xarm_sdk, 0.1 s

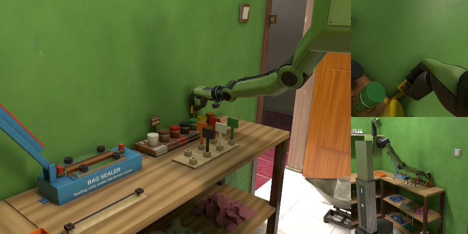R 659 -440 904, 50 -32 -81, 85 -4 53, 4, tips 14 37 124, 24 56 126, 6 57 126, -10 43 56. Base. Camera -20 845 1320, 49 -81 -30, -85 -52 1
arm.set_servo_cartesian([659.1, -439.6, 903.9, 146.5, 14.7, 78.0])
arm.set_gripper_position(40)
arm.move_thumb(14.3, 36.9, 123.6)
arm.move_index(24.2, 55.8, 125.9)
arm.move_middle(6.0, 56.9, 126.5)
arm.move_ring(-10.0, 43.3, 55.9)
base.move(0.0, 0.0, 0.0)

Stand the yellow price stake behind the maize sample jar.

arm.set_servo_cartesian([659.2, -439.8, 902.8, 146.3, 14.7, 77.9])
arm.set_gripper_position(24)
arm.move_index(24.3, 56.0, 126.0)
arm.move_middle(6.0, 57.0, 126.5)
arm.move_ring(-9.9, 42.9, 56.3)
